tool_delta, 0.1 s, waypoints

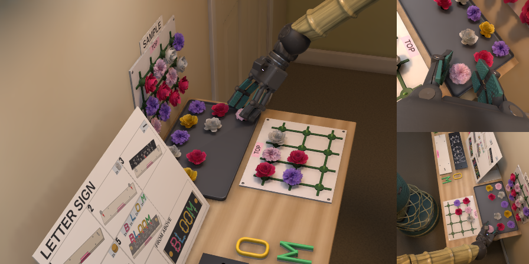R 74 919 1263, -61 73 -31, -45 1 90, 54. Base. Camera 963, -3 62 78, 100 5 0

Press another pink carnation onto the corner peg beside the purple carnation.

R500500500500500500477 B500500500
